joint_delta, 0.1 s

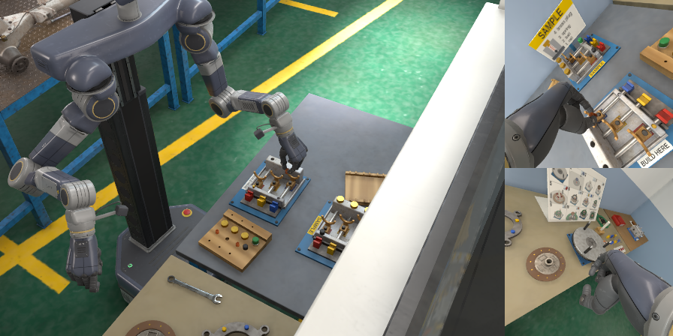R joints 107 53 -78 111 34 -83 39, 356 -521 221, 0 0 -100, 67 -75 0, 10, tips 18 29 106, 18 65 108, 6 43 74, -10 40 66, -21 39 59. L joints 37 17 -44 102 11 -88 5, 466 187 116, -18 1 -98, -98 10 18, 1, tips 15 -35 125, 16 -57 126, 6 -45 65, -10 -42 58, -22 -41 53. Torso joints 621. Base. Camera 1122 -849 1358, -43 55 -71, 80 60 -2

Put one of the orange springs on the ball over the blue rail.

R500500500500500500500501t500500500i500500500m500500500r500500500l501500500 L539522530467535492432499t501493498i501506498m500500500r500500500l500500500 B500500500
